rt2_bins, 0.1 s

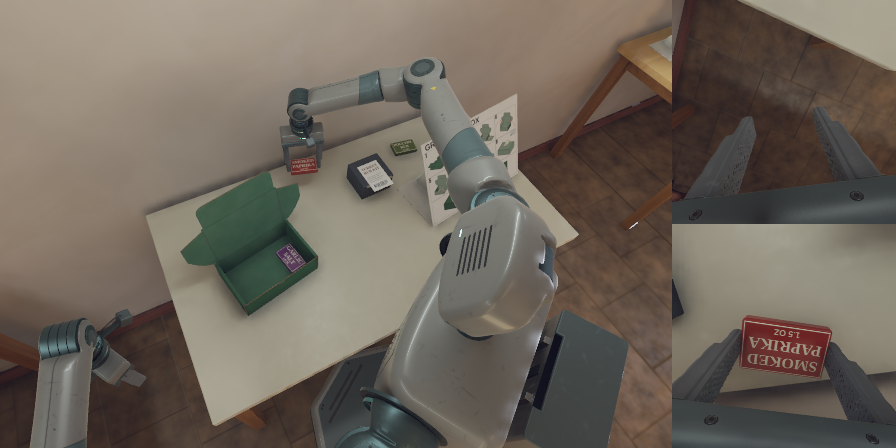R 648 -430 108, 0 0 -100, 74 67 0, 89. L 624 335 159, 0 0 -100, -100 0 0, 64. Base. Camera 147 269 1149, 24 -46 -85, -85 -52 4

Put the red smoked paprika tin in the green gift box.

0 115 130 129 128 128 121 103 128 128 128 128 128 128 127 128 128 128
